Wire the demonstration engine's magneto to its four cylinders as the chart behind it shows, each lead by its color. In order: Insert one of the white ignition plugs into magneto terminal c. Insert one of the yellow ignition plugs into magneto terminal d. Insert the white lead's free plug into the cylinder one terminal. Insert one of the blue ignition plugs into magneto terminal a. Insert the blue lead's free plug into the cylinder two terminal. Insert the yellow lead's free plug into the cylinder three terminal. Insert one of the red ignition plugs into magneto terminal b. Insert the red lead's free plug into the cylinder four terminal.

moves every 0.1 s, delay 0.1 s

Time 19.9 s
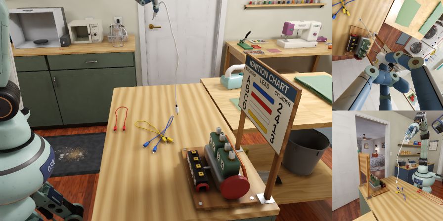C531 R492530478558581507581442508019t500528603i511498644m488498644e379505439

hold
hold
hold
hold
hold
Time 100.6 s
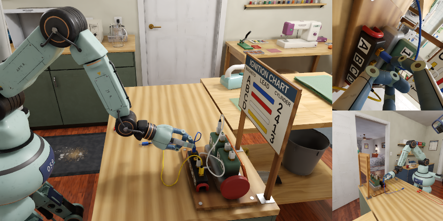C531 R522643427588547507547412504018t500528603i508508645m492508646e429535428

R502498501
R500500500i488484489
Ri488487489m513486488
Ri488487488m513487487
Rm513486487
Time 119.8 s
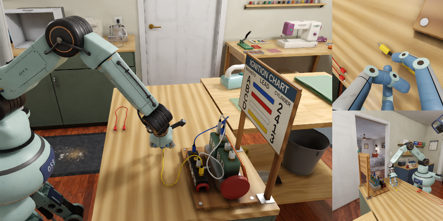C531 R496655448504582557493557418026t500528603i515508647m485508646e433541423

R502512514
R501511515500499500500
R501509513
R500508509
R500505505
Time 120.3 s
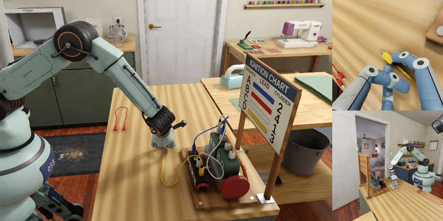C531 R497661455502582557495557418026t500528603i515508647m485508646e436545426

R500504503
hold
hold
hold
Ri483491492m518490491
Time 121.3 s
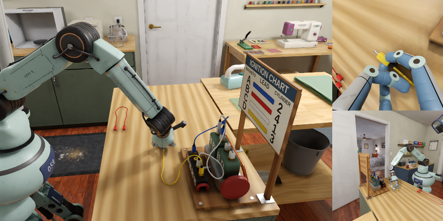C531 R497662456502582557495557418019t500528603i512497642m490497641e437546427

hold
Ri472498484
hold
hold
hold
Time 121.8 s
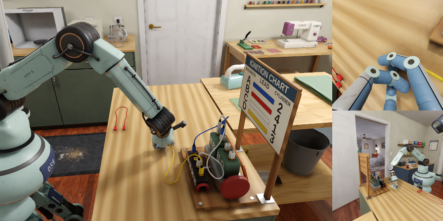C531 R497662456502582557495557418019t500528603i492489629m507507635e437546427

Rm513490486
hold
hold
hold
Ri510511513m483496512
Ri522518519m472501514
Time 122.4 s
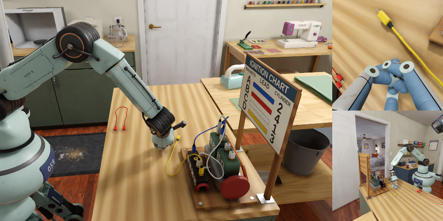C531 R497662456502582557495557418024t500528602i488488626m513507633e437546427

Ri522518518m474501512
Ri520514512
hold
Ri506504502
hold
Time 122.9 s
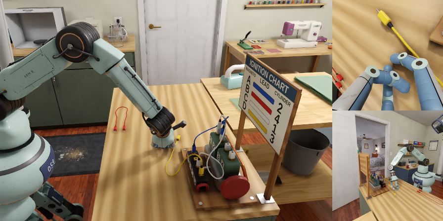C531 R497662456502582557495557418025t500528603i513507646m486509646e437546427

hold
hold
R500491500500501500500
R502481500500503499500
R508474503500509499500
R514474506500514499500
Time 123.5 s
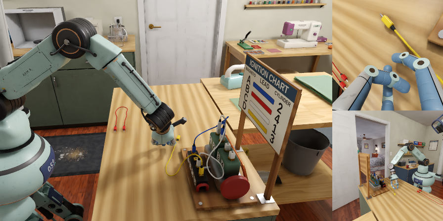C531 R498657456505582557492557418026t500528603i515509646m485509647e435543427

R520488508500516499500
R523504509500516500500
R517511506500513501500
R508509502500509501500
R502505501500505500500
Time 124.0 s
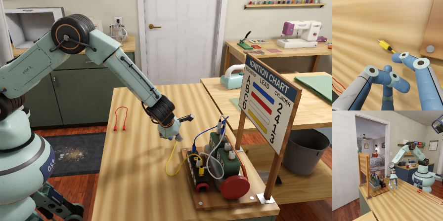C531 R508655460520582553469557424026t500528603i515509646m485509647e434541431

hold
hold
hold
R507503506500494500500
R512507512500488500500
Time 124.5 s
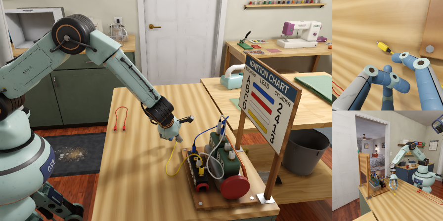C531 R509656461519582554471557423026t500528603i515509646m485509647e435543431

R511511515500491500500
R506511515
R503510513
R502508509
R502506505
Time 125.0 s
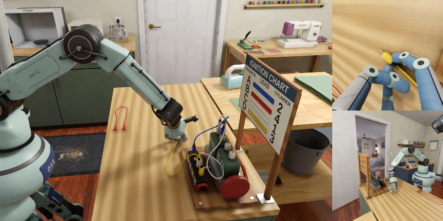C531 R512661467515582555478557421026t500528603i515509646m485509647e439549434

R501504502
hold
hold
hold
R501501502
R501501503
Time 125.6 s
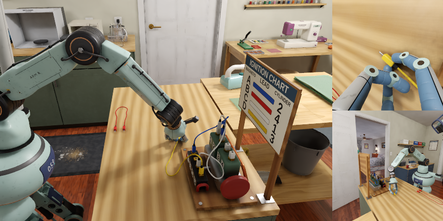C531 R512662468515582555478557421026t500528603i515509646m485509647e440550434

hold
R500501501
Rm499500501
hold
Ri491495500m508495500
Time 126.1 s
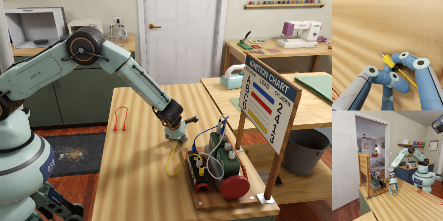C531 R513662469515582555478557421025t500528603i515508646m486508646e440551435

Ri482490495m518490494
Ri483491494m520490493
Rm522492490
Ri485498494m521496491
Ri483499493m519498491
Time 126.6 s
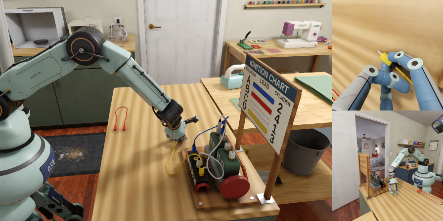C531 R513663469515582555477557421019t500528603i513501648m489500648e440551435

Rm518499492
hold
hold
hold
Ri484496490m513498491
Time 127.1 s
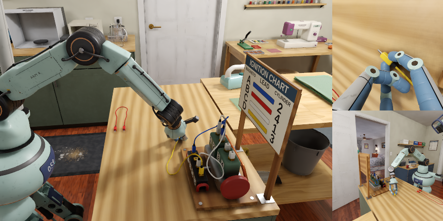C531 R513662469515582555477557421019t500528603i513502648m490500648e440551435

Ri483496490m514499491
Rm514499491
Ri485498492
Rm516499492
hold
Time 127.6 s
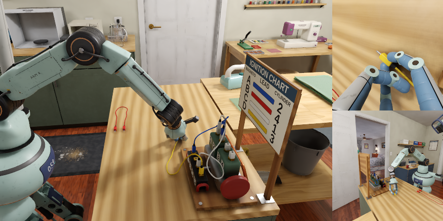C531 R513662469515582555477557421019t500528603i512501646m489500646e440551435

hold
hold
hold
R500492500497498498500
R500485500493495496500
R498482500488493493500
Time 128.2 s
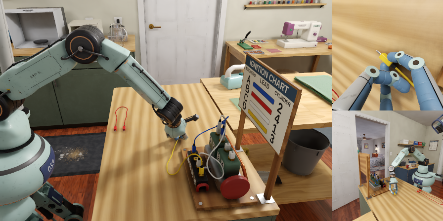C531 R513659469516584552482554418019t500528603i513501646m489500646e438548436

R497482498483491490500
R495479495480488487500
R492476490479486486500
R489473485478486484500
R487472480478486483500
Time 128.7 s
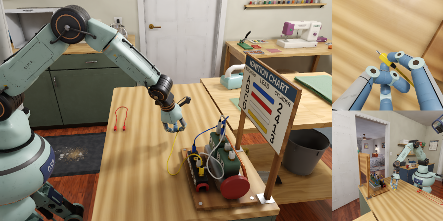C531 R510649465527592528509526404019t500528603i513501646m489500646e429536440

R486470474480487482500
R487470469482487480500
R488470462483488478500
R490470456484490477500
R493471450483491478500
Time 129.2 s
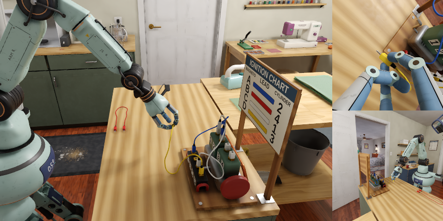C531 R505632448557582506533483407019t500528603i513501646m489500646e411519439

R496473444482492481500
R500473441481491484500
R505473444481490487500
R513472446480489490500
R522472450480488492500
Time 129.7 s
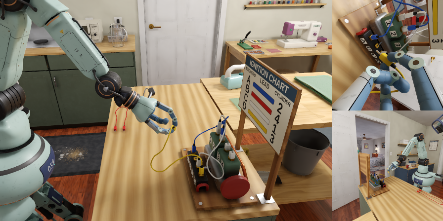C531 R505616419580560496538444427019t500528603i513501646m489500646e400512431

R535476460481486494500
R548480472481484495500
R555490489480481496500
R555499503479479498500
R549505509479480499500
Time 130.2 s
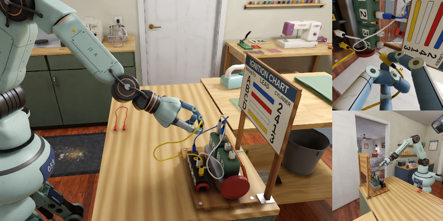C531 R528607404586552502549420466019t500528603i513501646m489500646e408517423

R541509510480481500500
R534514508483484500500
R528516505487489500500
R518515503493494500500
R510513503498498501500
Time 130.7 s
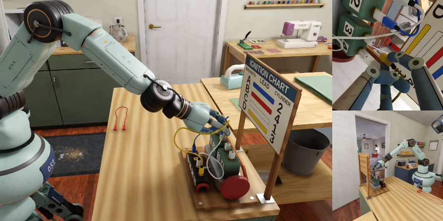C531 R548614408583554510554416507019t500528603i513501646m489500646e425532420

R504507501
hold
hold
hold
R500502502499500499500
R500505503498500499500
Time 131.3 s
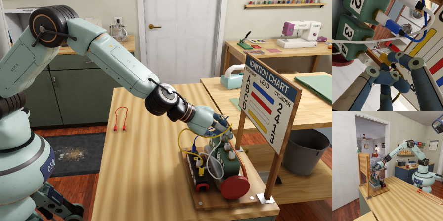C531 R549616408583555510554416507019t500528603i513501646m489500646e426533420

R500506502
R501505500
R501506500500500499500
R500508500
R499509500
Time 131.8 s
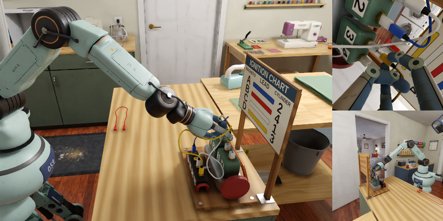C531 R549619408584554509553416509019t500528603i513501646m489500646e428535420

R499511500
R500512500
R500511500
R500511500500496501500
R500508499500491501500
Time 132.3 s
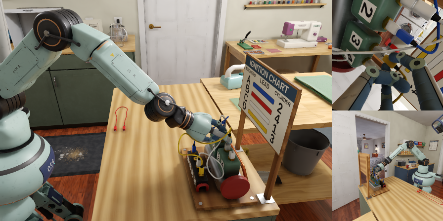C531 R549623408584553510552415509019t500528603i513504647m489502646e429537419

R500508498500488501500
R501508498500487501500
R501508498500487501500
R501506498500489500500
R501505500500498500500
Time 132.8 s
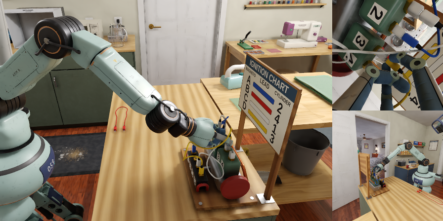C531 R549624408580554526550416519019t500528603i513504647m489503646e431540414

R500505502500508501500
R500505503500513501500
R500506503500514500500
R500506503500515501500
R500505503500514501500
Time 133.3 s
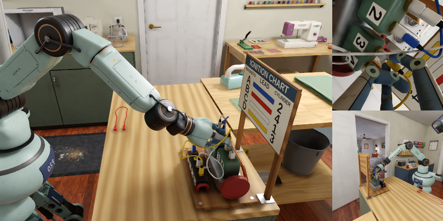C531 R549625408583553516551415513019t500528603i513504647m489503646e430538417

R501502502500509501500
R502499501
R502497501
R501496501
hold
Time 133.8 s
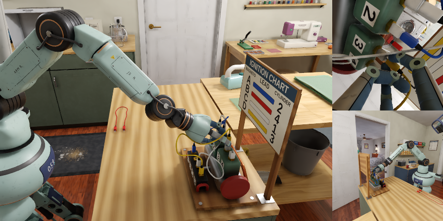C531 R549624408584553505553416506019t500528603i513503646m489501646e429536421

R500498500
hold
R500499500
Ri503503499m497503499
Ri513508499m487508499
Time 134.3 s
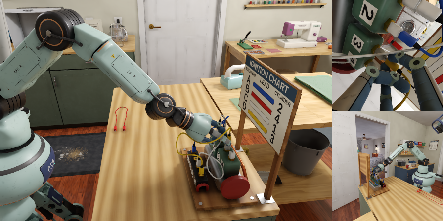C531 R549623409584554505553416506019t500528603i513501646m489500646e429536421

Ri513508498m487508498
Ri512507499m486509499
Ri501503501m497505501
Ri495501502m503502502
Rm506500503
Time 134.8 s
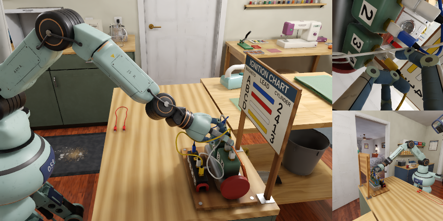C531 R549623409584554505553416506038t500528603i525510645m476510645e429536421

Ri495500501
Rm503500501
hold
hold
R499493500
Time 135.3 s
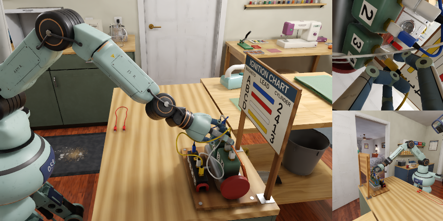C531 R549623409584554505553416506031t500528603i519510647m481510647e429536421

R498486500
R497484500
R497487500
R499492500
Rm500501500
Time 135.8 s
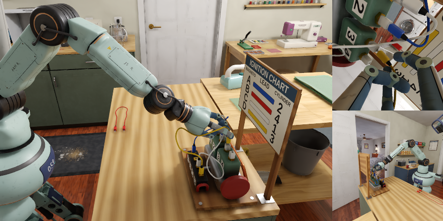C531 R548617409584554505553416506031t500528603i519510647m482509647e426532422

hold
hold
Ri485492498m514493498
hold
hold
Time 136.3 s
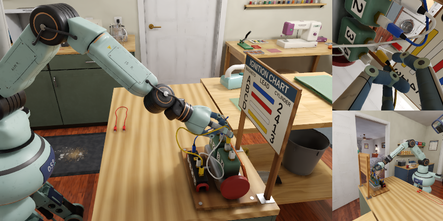C531 R548617409584554505553416506022t500528603i512507646m488507647e426532422

Ri492496498m513493495
Ri488494494m517491491
Ri484493491m521489487
Ri479493487m523489483
Ri475493483m523491483
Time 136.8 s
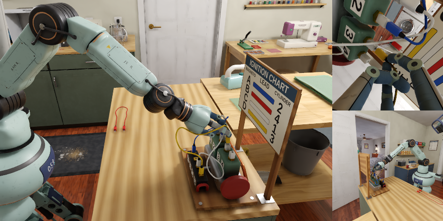C531 R548616409585553505553415506014t500528603i509502646m493502646e426532422

Ri472494481m524492482
R499503500i469496479m525494482
hold
hold
R500505500
R501508500
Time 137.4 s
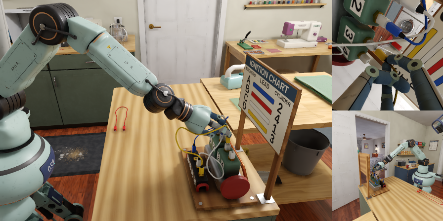C531 R548616409585553505553415506014t500528603i508503646m492502646e426532422

R501512500
R500517500
R499520500
R499522500i497490497m512495494
R499524500i497481495m516491492
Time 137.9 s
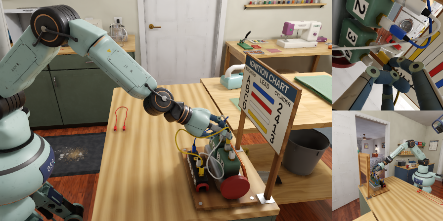C531 R548619409585552505552415506022t500528603i505512646m488509648e427534421

R500524500i494473491
Ri487468485m514488492
Rm514489492
R501512500m514490493
R502505500
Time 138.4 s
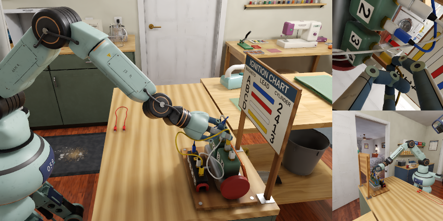C531 R547621409586551505551414506024t500528603i509512648m490513648e428535421

R503501500
R501499500
R500501500
R499503500i486479486m514499494
Rm515499494
